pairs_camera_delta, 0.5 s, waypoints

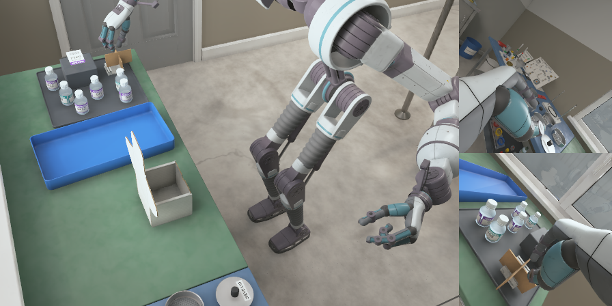R -451 -428 1918, -22 71 66, -62 42 -66, 17, tips 21 39 153, 29 77 154, 6 77 154. L 362 199 1249, -98 20 0, -14 -68 72, 20, tips 22 -30 153, 23 -86 155, 9 -54 93. Base. Camera 1234, 5 -68 -73

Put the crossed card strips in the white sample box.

R: position x=+4 y=-6 z=+5 rotation rx=-3.2 ry=+16.8 rz=+9.6 grip=+1 thumb thumb_x=+0 thumb_y=+0 thumb_z=+0 index index_x=+0 index_y=+0 index_z=+0 middle middle_x=+0 middle_y=-1 middle_z=+0 | L: thumb thumb_x=+0 thumb_y=+0 thumb_z=+1 index index_x=+0 index_y=+0 index_z=+0 middle middle_x=+0 middle_y=+0 middle_z=+1 | base forward=+0 left=+0 turn_left=+0.0
